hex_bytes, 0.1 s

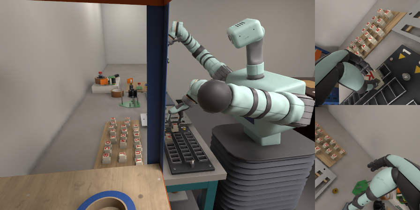R 15 147 1043, 0 100 0, -99 0 -15, 81, tips 13 -10 103, 18 89 104, 3 90 105. L 88 391 734, 0 100 -1, 99 0 17, 17, tips 12 -24 104, 18 -54 105, 3 -54 105. Base. Camera 470, 1 37 93, 100 -2 0

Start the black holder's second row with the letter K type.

80080080080080080000080080080080080080080080080083A84D81C800800800F8080180C8028017EE801800800800800800800
